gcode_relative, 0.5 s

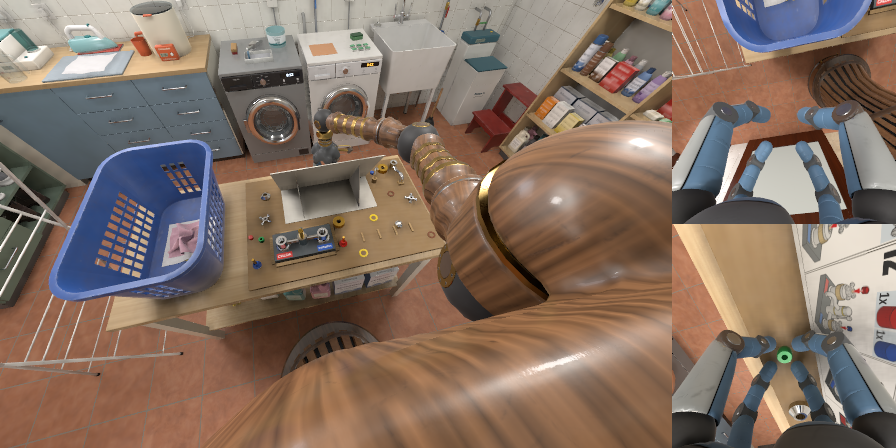R 822 -365 833, 0 0 -100, -26 97 0, 38, tips 0 -29 179, 29 0 179, 0 29 179, -29 0 179. L 385 479 1306, 0 0 -100, 34 -94 0, 60, tips 0 40 178, 40 0 178, 0 -40 179, -40 0 178. Base. Head -28 58. Camera 97 -31 1645, 46 -25 -85, -47 -88 0

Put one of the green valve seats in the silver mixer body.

T1 G91 G1 X-0.2 Y0.1 Z-1.8 A0.0 B0.0 C0.0 S38.3
T2 G91 G1 X-0.2 Y0.4 Z-0.1 A0.0 B0.0 C0.0 S60.0
